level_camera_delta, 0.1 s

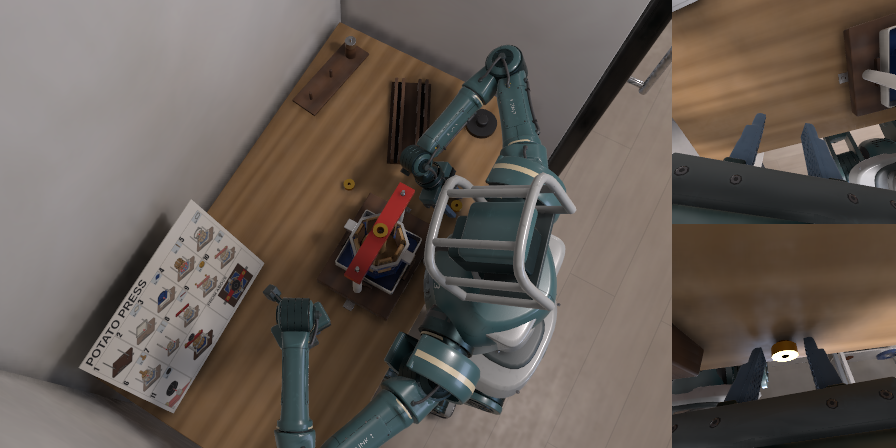R 261 1589 622, 53 82 -22, 37 1 93, 46. L -105 1394 249, 1 100 -1, 87 0 49, 43. Base. Camera 1607, -3 94 34, 100 3 0

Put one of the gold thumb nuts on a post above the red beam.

R500500500500500500494 L500500500 B500500500
